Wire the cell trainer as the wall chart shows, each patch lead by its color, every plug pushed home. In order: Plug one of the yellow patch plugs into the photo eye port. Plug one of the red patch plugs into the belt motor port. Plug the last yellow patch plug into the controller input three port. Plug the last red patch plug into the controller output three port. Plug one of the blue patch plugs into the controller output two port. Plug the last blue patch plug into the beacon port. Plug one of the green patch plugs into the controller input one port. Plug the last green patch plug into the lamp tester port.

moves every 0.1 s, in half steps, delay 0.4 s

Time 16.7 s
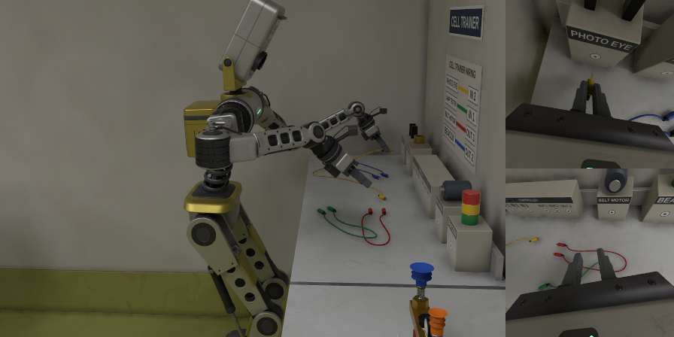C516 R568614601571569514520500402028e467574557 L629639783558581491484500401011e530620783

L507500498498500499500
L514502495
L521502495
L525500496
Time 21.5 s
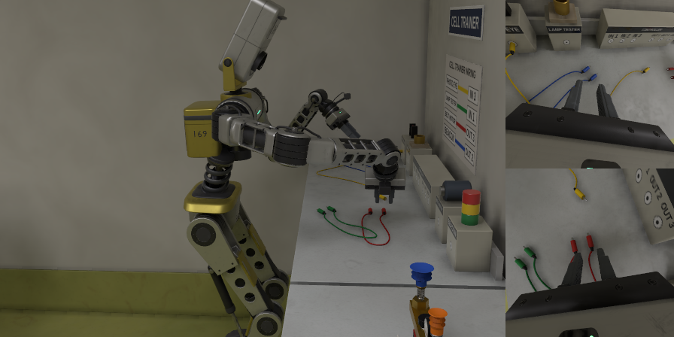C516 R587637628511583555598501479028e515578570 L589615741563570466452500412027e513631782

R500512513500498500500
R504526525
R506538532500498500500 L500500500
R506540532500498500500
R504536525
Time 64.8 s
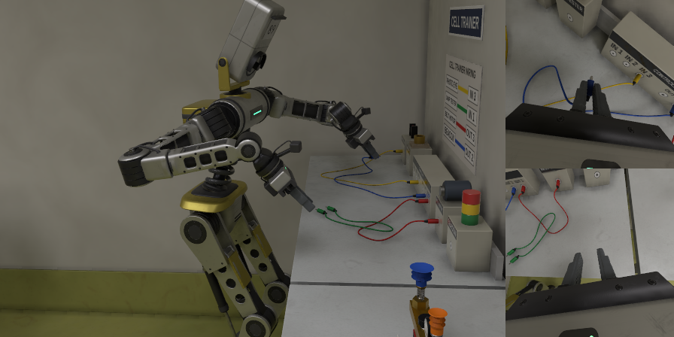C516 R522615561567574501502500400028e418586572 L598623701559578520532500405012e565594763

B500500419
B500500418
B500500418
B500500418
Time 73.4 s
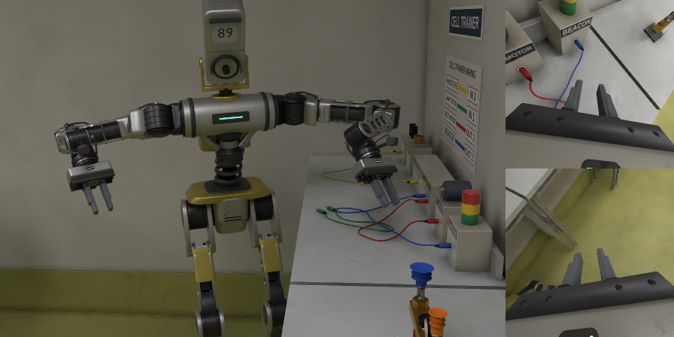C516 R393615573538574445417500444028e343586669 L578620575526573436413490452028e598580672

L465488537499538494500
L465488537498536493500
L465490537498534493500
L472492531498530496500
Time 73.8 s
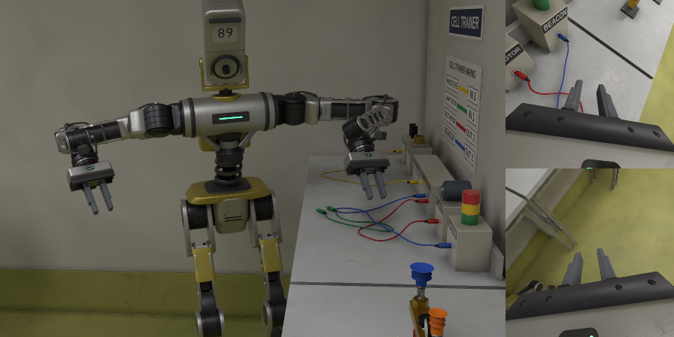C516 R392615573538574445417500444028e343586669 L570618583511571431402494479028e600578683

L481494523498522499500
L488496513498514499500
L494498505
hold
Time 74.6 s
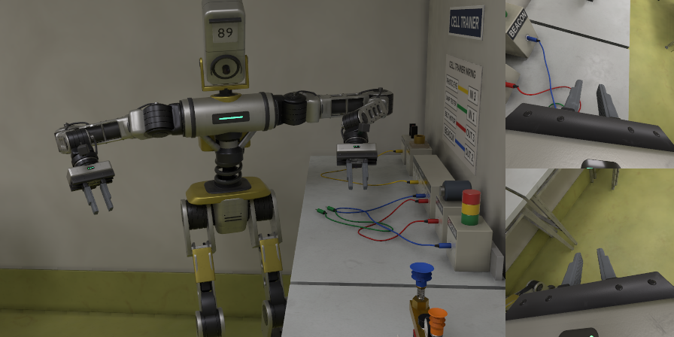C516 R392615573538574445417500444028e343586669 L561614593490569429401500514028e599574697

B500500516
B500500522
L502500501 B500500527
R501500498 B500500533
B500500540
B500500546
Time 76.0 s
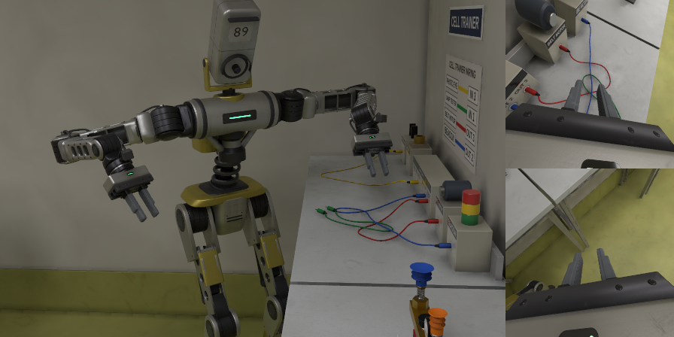C516 R429615556552574458437500423028e354586634 L584614624511569429401500485028e591574734

B500500580
B500500582
B500500584
B500500585
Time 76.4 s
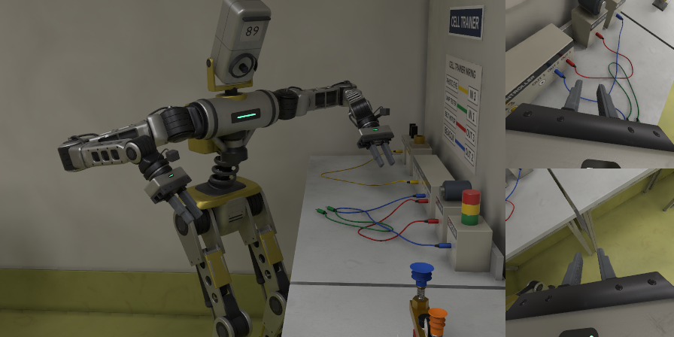C516 R458615551560574470455500411028e368586610 L595614651526569433407500464028e578574760

L499500502 B500500585
B500500585
B500500584
B500500583
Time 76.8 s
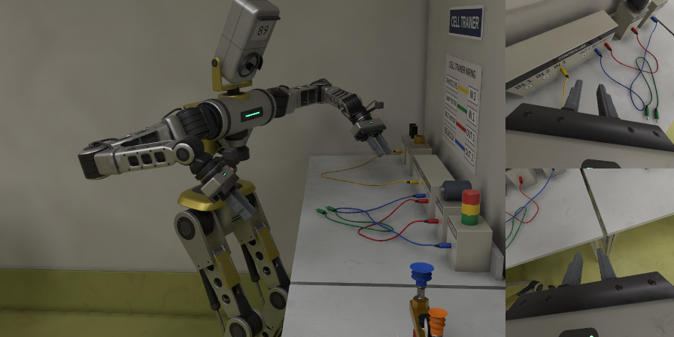C516 R492615552565575486478500402028e391586588 L600614683542569441419500442028e557574784

B500500582
B500500581
B500500578
B500500575
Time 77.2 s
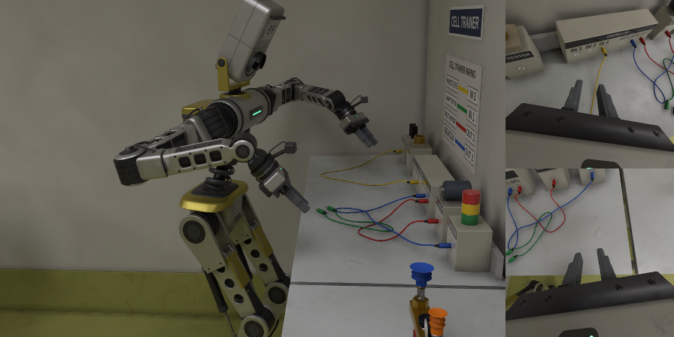C516 R526615563567575503504500400028e419586571 L597614717556569454436500423028e529574804

B500500571
B500500568
L501500498 B500500564
B500500560
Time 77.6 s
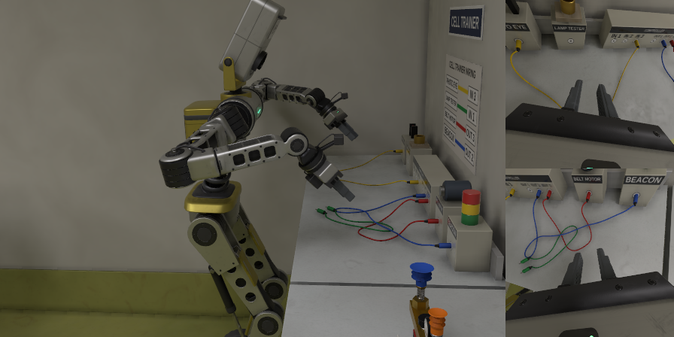C516 R555615581564575519528500404028e449586563 L586614748565569469457500410028e499574815

B500500555
R498500499 B500500550
B500500544
B500500539
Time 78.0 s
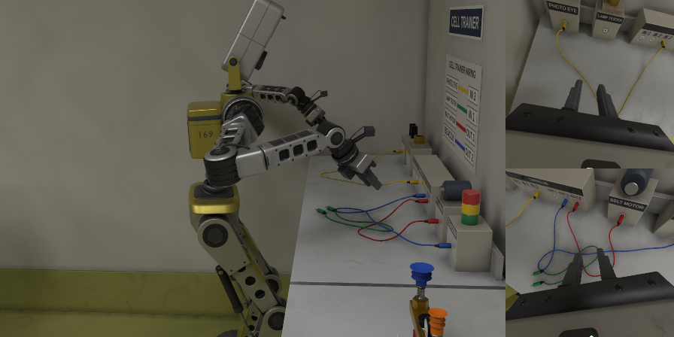C516 R575615601559575532548500412028e475586561 L571614771570569483477500403028e472574819

B500500533
B500500527
R498500499 L501500498 B500500521
B500500515
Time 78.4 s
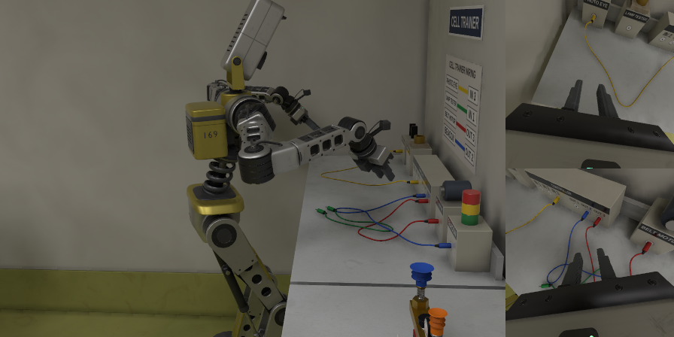C516 R587615618553574541561500420028e494586564 L557614785572569494492500400028e452574818

L503500500 B500500508
hold
hold
hold
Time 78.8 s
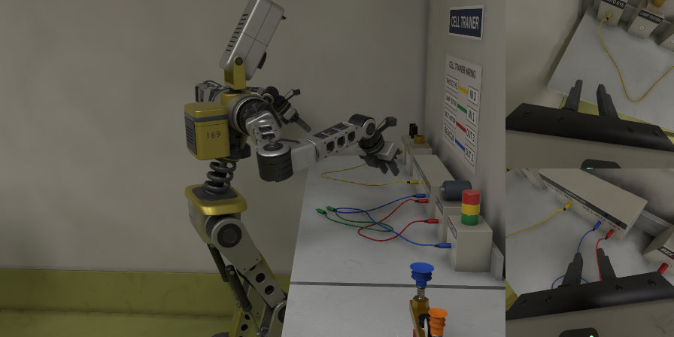C516 R593615629549574545567500426028e505586566 L549614792572569500500500400028e441574816

hold
R493504502500492500500
R485510506500484500500
R477514508499476502500
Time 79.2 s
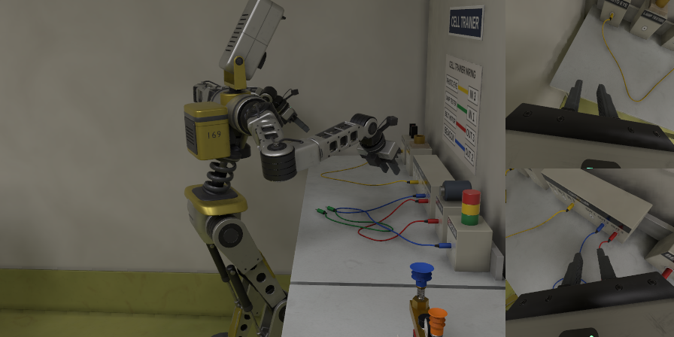C516 R593615630549574546568500427028e506586567 L547614793572569501502500400028e439574816

R472516511499468502500
R469518512499464502500
R467520511497464500500
R467520511498464499500e499508502
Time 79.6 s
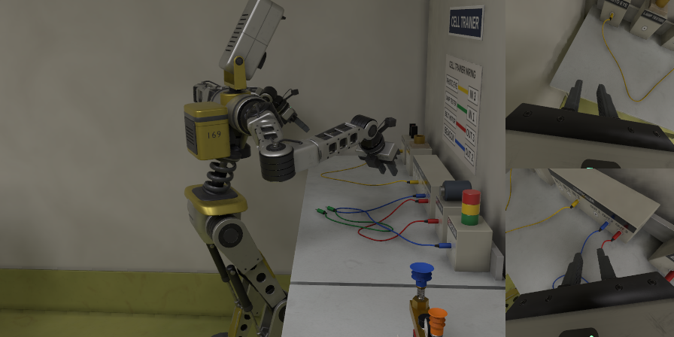C516 R591616631545575549574500433028e506586567 L547614793572569501502500400028e439574816

R467520511500464500500e503508502
R467518511499464502500e507502500
R467520511497464500500
R468520509497466500500
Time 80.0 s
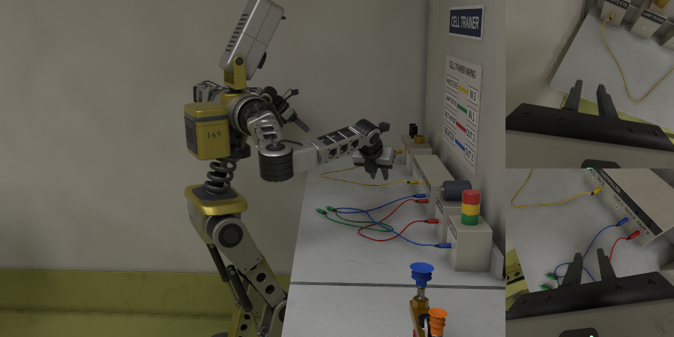C516 R584620634530576558589500454028e505586567 L547614793572569501502500400028e439574816

R467520508499466502500
R466520509499464502500
R466518509497464500500
R467518508497464500500
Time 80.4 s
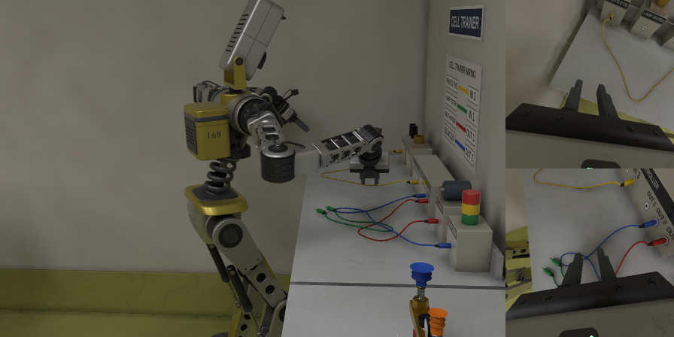C516 R577625636513576563598500480028e506587567 L547614794572569501502500400028e439574816

R468520506498464499500
R468520506498466499500e518498503
R468520506499466502500
R468518506497464500500
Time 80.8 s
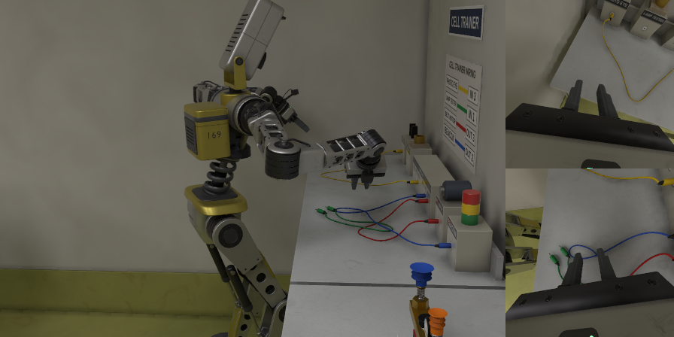C516 R570629638496577563600500507028e509585567 L547614794572569501502500400028e439574816

R468520506498464499500
R468518506498466499500e523480502
R472516504498470499500e526478505
R479512505500476500500e522482504
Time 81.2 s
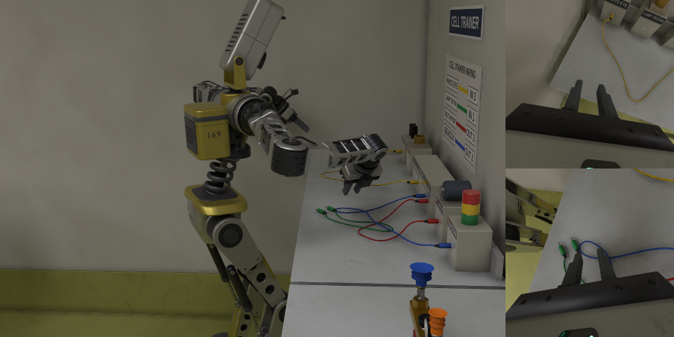C516 R563633639479578559595500533028e513584568 L547614794572569501502500400028e439574816

R486508502500484500500
R493504500500492500500
R497502500
hold
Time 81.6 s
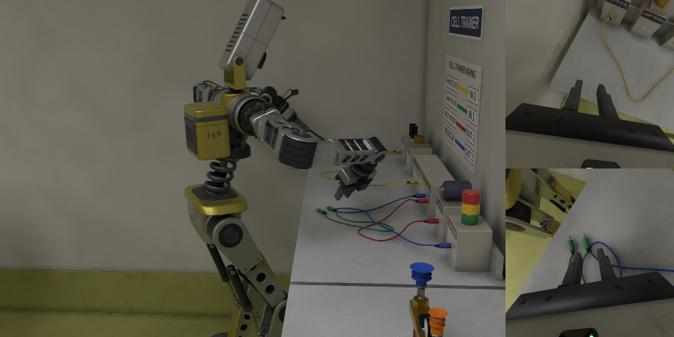C516 R556637641467579552584500555028e518580568 L547614794572569501502500400028e439574816

hold
R488510516500502500491
R476522532
R473532537498502499500
R475538534
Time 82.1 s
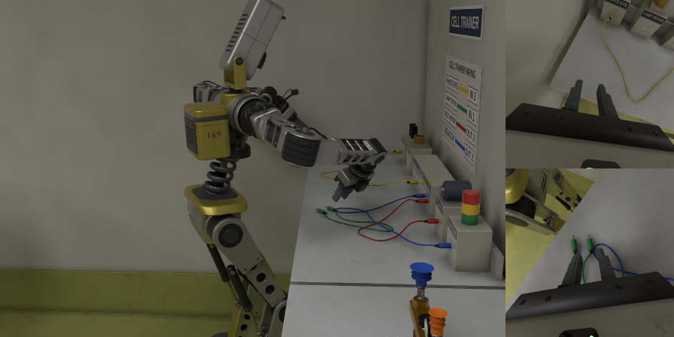C516 R555638641464579550581500559028e520578569 L547614794572569501502500400028e439574816

R483538523
R492532507
R504520495
R508508489
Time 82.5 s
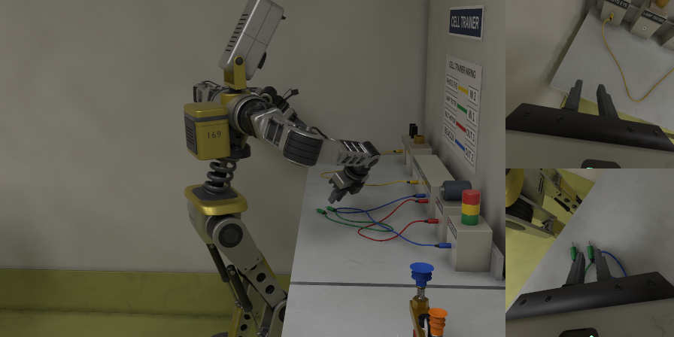C516 R551642646464579550581500558019e522578569 L547614794572569501502500400028e439574816

hold
R504500495
hold
hold
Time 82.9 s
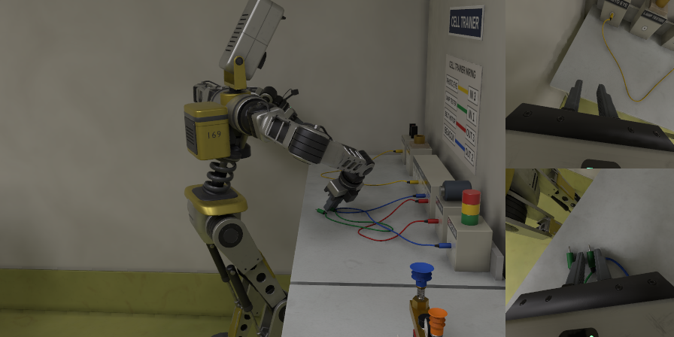C516 R549649649465579550581500558019e526577570 L547614794572569501502500400028e439574816

R500500500499500502481
hold
hold
hold
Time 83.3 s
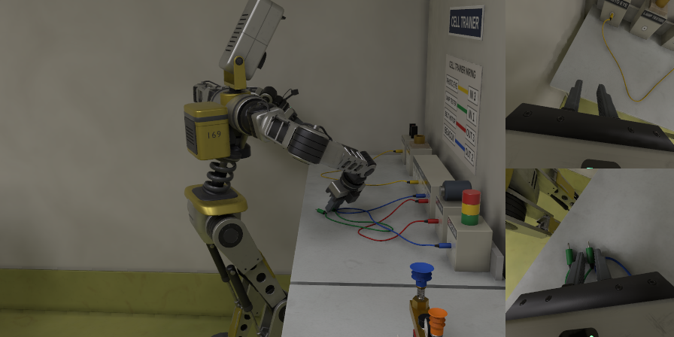C516 R550649648465579550581500558019e525577570 L547614794572569501502500400028e439574816

R500496500
R502476501
R502454504500504500500
R510446513500512500500
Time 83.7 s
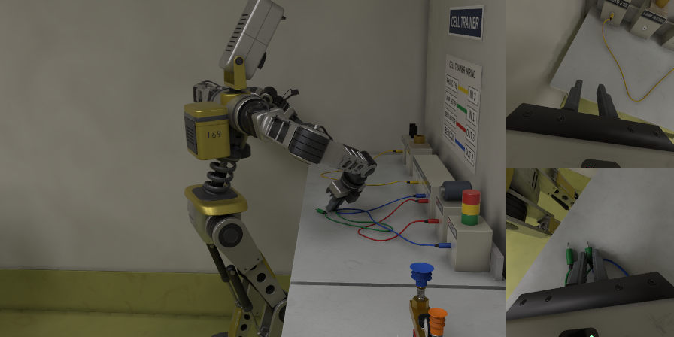C516 R550649648464579550582501558012e526577570 L547614794572569501502500400028e439574816

R521450525500522500500
R529468534500532500500
R533488539502536501500
R536498542502538501500
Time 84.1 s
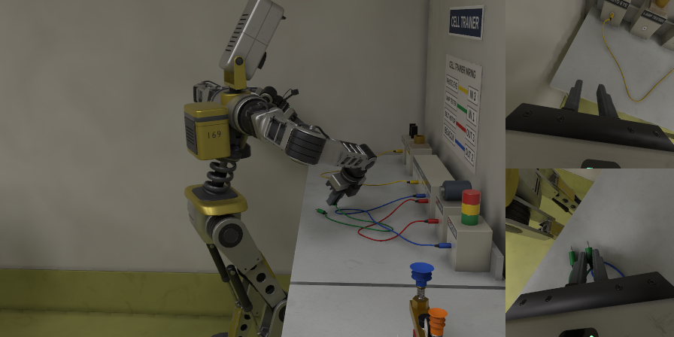C516 R550642648466579550583500556012e523577570 L547614794572569501502500400028e439574816

R537500540500538500500
R537498540501538498500
R536498539501540498500
R536498539500540500500
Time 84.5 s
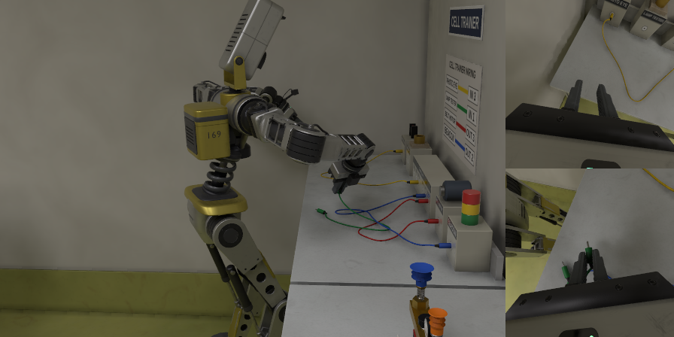C516 R557636656478579557594501535012e524577570 L547614794572569501502500400028e439574816

R536498539500538500500
R537498537500538500500
R538498536500540500500
R537498537500540500500
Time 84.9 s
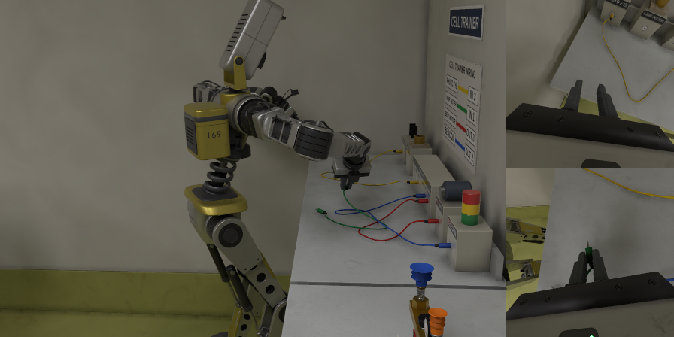C516 R565636664496579561600501506012e529575571 L547614793572569501502500400028e439574816

R535498536500540500500
R537498535500540500500
R537498535500540500500
R537498535500540500500
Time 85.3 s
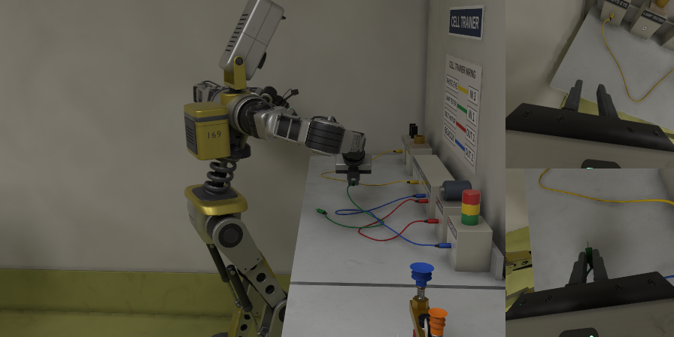C516 R573636673513579560597501477012e537574575 L547614793572569501502500400028e439574816

R537498535500540500500
R537498535500540500500
R537498535502538501500e548498556
R535498533502538501500e546498562
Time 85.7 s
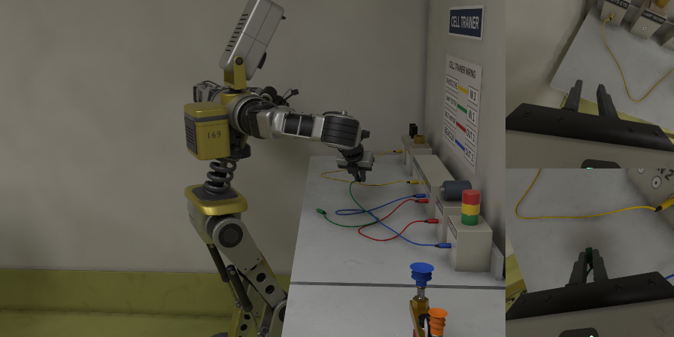C516 R581636681530579553587500451012e547572583 L547614793572569501502500400028e439574816

R535498533500540500500e545500563
R535500533500540500500e542506568
R532500534500538500500e537504567
R532498534500538500500e534506572
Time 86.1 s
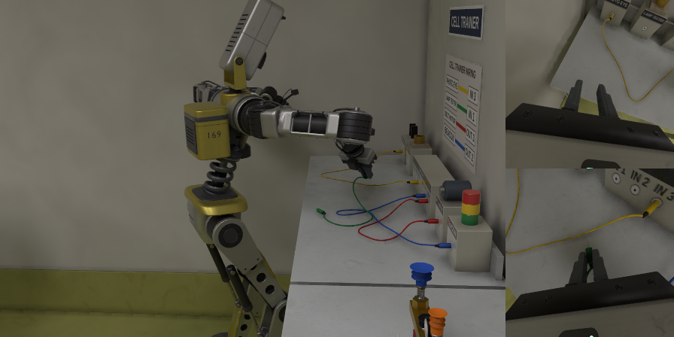C516 R589635688544579543569501428012e558572594 L547614794572569501502500400028e439574816

R533498532498540499500e530504574
R533500532500538500500e524504575
R533498532500538500500
R537500525501538498500
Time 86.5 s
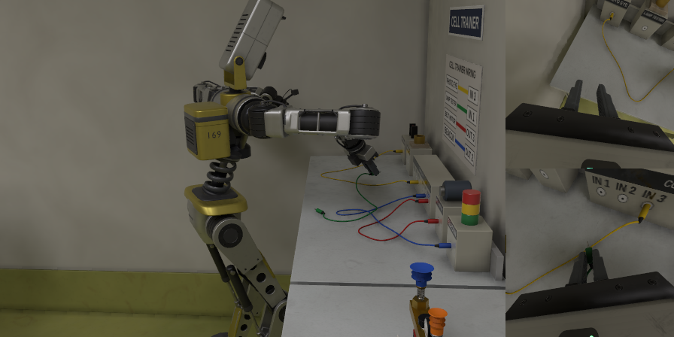C516 R596635696554579528545501411012e567573608 L547614794572569502502500400028e439574816

R541506518501538498500
R548514506500538500500
R552518496500534500500
R543516492500526500500
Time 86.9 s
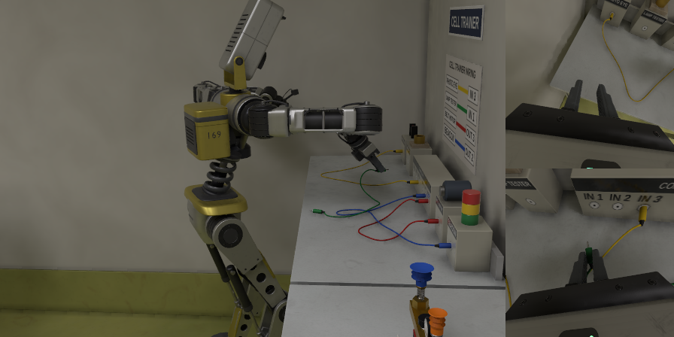C516 R604635703560579511517501402012e573574624 L547614794572569502502500400028e439574816

R530512493500518500500
R515506496
hold
hold
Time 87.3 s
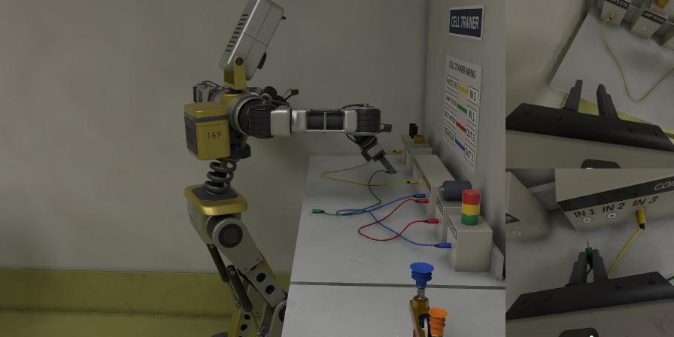C516 R614638703561579495491501400012e574577635 L547614794572569501502500400028e439574816

R508500499498500499500
R518498499497500498500
R524500498
R525500496
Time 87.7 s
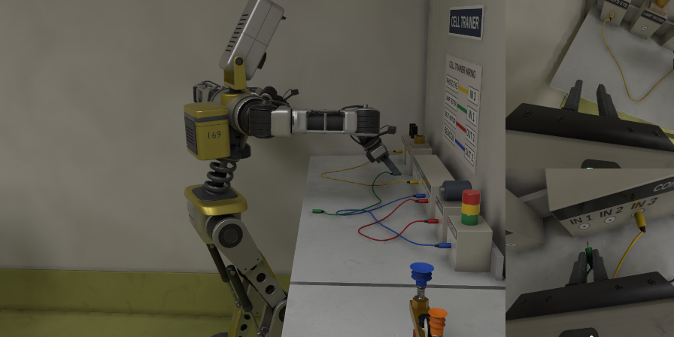C516 R617639703560579492485501401012e574578638 L547614793572569501502500400028e439574816

R525500496
R522498497
R520500497
R520500497501500498500
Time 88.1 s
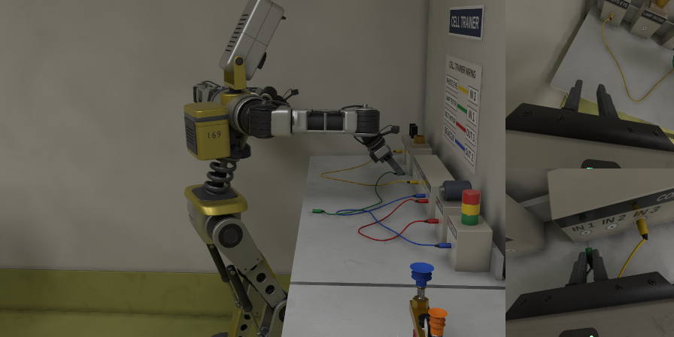C516 R621639702561578490485500401012e574578639 L547614794572569501502500400028e439574816

R520500497
R520498497
R520498497
R522498497
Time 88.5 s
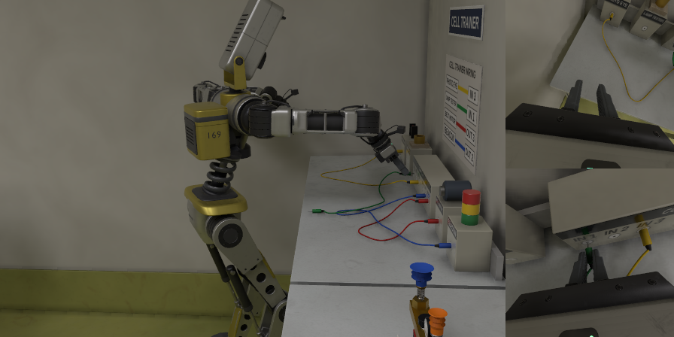C516 R626639702561579490485500401012e574578639 L547614794572569501502500400028e439574816

hold
hold
R506498499
R497498500e500492497
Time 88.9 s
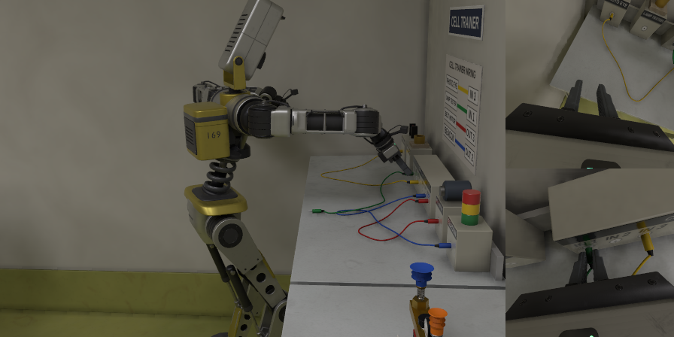C516 R628639701561579491485500401012e574579639 L547614794572569501502500400028e439574816

hold
hold
hold
R497498500
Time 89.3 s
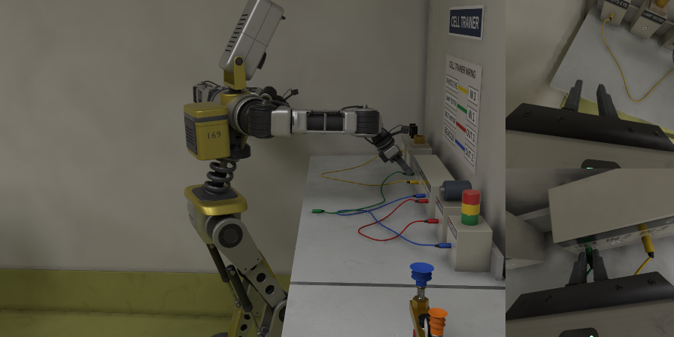C516 R628639701561579491485500401012e574579639 L547614794572569501502500400028e439574816

R497498500500500500516
hold
hold
hold
R500498500
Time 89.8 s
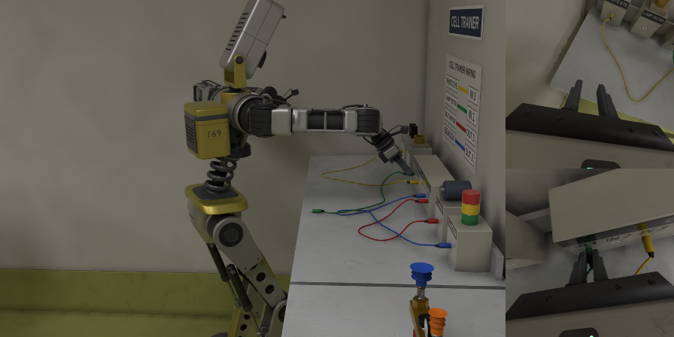C516 R628639701562578491485500401012e574578639 L548614793572569501502500400028e439573816

R493478500
R484458501500498500500
R475452497500486500500
R467460491500474500500
R467478483500468500500
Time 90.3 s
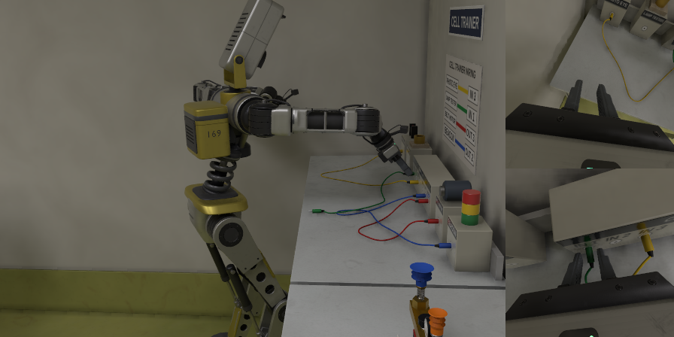C516 R628639701562578491485500401028e574578639 L547614793572569501502500400028e439573816

R470494483500464500500
R473502483499462502500
R473502483500462500500
R473502483500462500500
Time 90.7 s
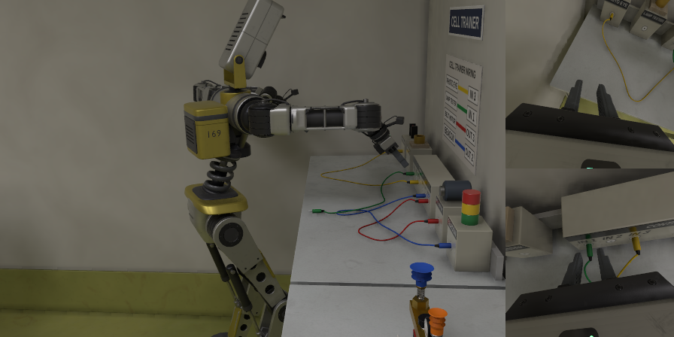C516 R623630700562578497495500400028e574573632 L547614794572569501502500400028e439573816

R470502483500462500500e478492442
R470502483500462500500
R470502480500462500500
R470502480500462500500
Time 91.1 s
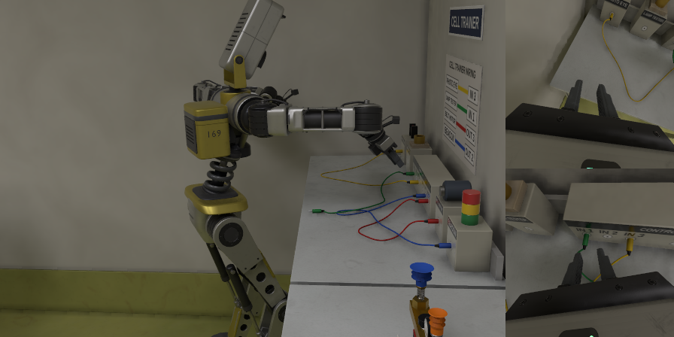C516 R616629697561578514523500403028e571572619 L547614794572569501502500400028e439573816

R470502480500462500500
R470502483500462500500
R469502482500460500500
R467502481500460500500
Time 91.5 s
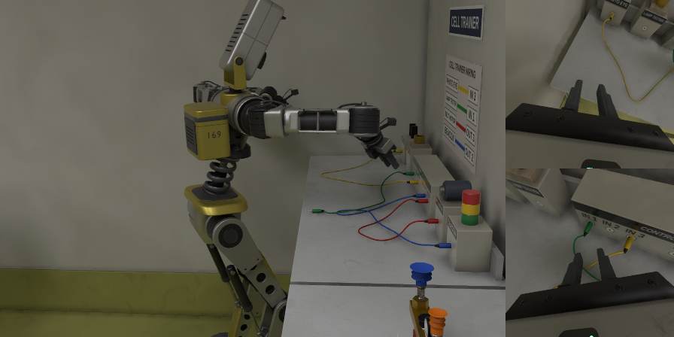C516 R610629693554578531550500413028e566571606 L547614794572569501502500400028e439574816

R470502480500462500500
R470502480500462500500
R468502479500462500500
R467502478500462500500
